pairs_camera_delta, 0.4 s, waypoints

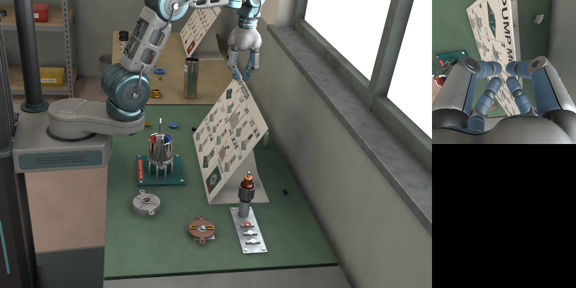R 82 -230 1625, -9 86 50, 71 41 -58, 18, tips 0 -18 157, 19 0 157, 0 18 158, -19 0 157. Base. Camera 919, 8 -86 -50

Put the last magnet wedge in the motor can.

position x=+67 y=+0 z=+51 rotation rx=+0.3 ry=-3.1 rz=-2.3 grip=+1 thumb thumb_x=+0 thumb_y=+0 thumb_z=+0 index index_x=+0 index_y=+0 index_z=+0 middle middle_x=+0 middle_y=+0 middle_z=+0 ring ring_x=+0 ring_y=+0 ring_z=+0
